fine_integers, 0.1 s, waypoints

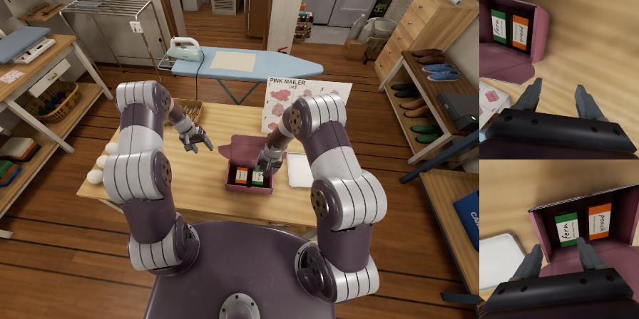R 443 -51 111, 5 6 -100, 0 100 6, 67. L 490 242 153, 6 -29 -95, -11 95 -30, 65. Base. Camera 12 12 849, 53 7 -84, 13 -99 0
44270,-5051,11112,-23,30856,968,6714,49029,24183,15293,-1786,30604,-4665,6496,0,0,0

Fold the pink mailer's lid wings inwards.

43557,-12750,11863,599,30805,3211,6714,49025,24068,15331,-1789,30606,-4636,6496,-4,25,1
